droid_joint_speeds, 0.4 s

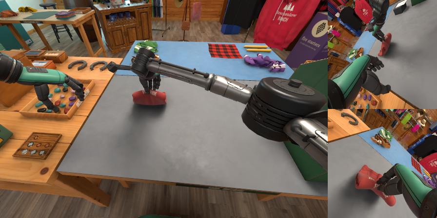R joints 86 -2 -85 65 42 -72 67, 601 129 124, 5 0 -100, 100 8 5, 0, tips 14 37 126, 24 50 126, 5 52 125, -13 47 121, -28 49 109. L joints 120 98 -107 118 103 -62 -23, 420 349 203, 0 0 -100, -76 65 0, 60, tips 15 -9 124, 21 -84 125, 4 -85 125, -13 -85 121, -28 -87 109. Torso joints 253. Base. Head 6 40. Camera 134 9 506, 68 7 -73, 10 -100 -1

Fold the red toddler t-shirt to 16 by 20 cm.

[0.12, 0.07, 0.13, 0.08, 0.15, -0.10, -0.19, 1.00, 0.000, 0.000, 0.000, 0.000, 0.000, 0.000, 0.000, 0.000, 0.000, 0.000, 0.000, 0.000, 0.000, 0.000, 0.000, 0.00, 0.00, 0.00, 0.00, 0.00, 0.00, 0.00, 0.37, 0.000, 0.000, 0.000, 0.000, 0.000, 0.000, 0.000, 0.000, 0.000, 0.000, 0.000, 0.000, 0.000, 0.000, 0.000, 0.000, 0.000, 0.000, 0.000, 0.00, 0.00]
